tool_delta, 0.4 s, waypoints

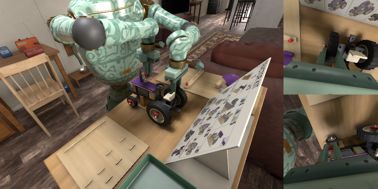R -4 366 640, -8 99 -8, 75 0 -66, 17. L 117 392 517, 0 100 0, -65 0 -76, 28. Base. Camera 498, -6 61 79, 100 9 0

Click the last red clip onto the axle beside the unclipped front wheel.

R508503555500501499483 L500500501500500500472 B500500500
